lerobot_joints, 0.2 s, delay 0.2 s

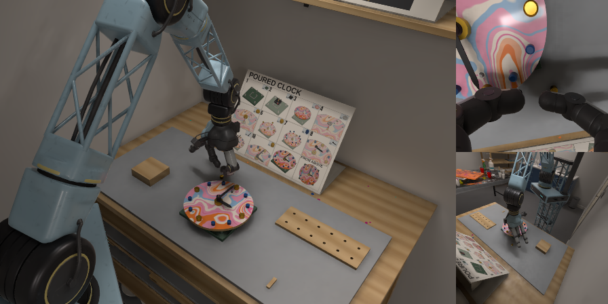R joints -39 40 3 104 -3 36 -58, 557 431 954, 0 -1 -100, -20 98 -1, 14, tips 0 -20 157, 30 124 157, 0 18 160, -30 125 156. Torso joints 583. Camera 164 -515 1778, 32 74 -59, 92 -39 2
{"j1.pos": -39.0, "j2.pos": 40.0, "j3.pos": 2.5, "j4.pos": 104.0, "j5.pos": -3.0, "j6.pos": 36.5, "j7.pos": -58.0, "grip.pos": 9, "thumb_x.pos": 0.0, "thumb_y.pos": -20.0, "thumb_z.pos": 157.4, "index_x.pos": 30.3, "index_y.pos": 124.4, "index_z.pos": 157.2, "middle_x.pos": 0.0, "middle_y.pos": 17.5, "middle_z.pos": 160.0, "ring_x.pos": -30.3, "ring_y.pos": 125.4, "ring_z.pos": 156.3, "t1.pos": 582.8}

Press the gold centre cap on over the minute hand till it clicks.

{"j1.pos": -40.2, "j2.pos": 47.1, "j3.pos": 3.4, "j4.pos": 96.0, "j5.pos": -4.5, "j6.pos": 36.7, "j7.pos": -58.6, "grip.pos": 10, "thumb_x.pos": 0.0, "thumb_y.pos": -20.2, "thumb_z.pos": 157.5, "index_x.pos": 30.3, "index_y.pos": 123.6, "index_z.pos": 157.3, "middle_x.pos": 0.0, "middle_y.pos": 17.7, "middle_z.pos": 159.9, "ring_x.pos": -30.3, "ring_y.pos": 124.2, "ring_z.pos": 156.8, "t1.pos": 582.9}
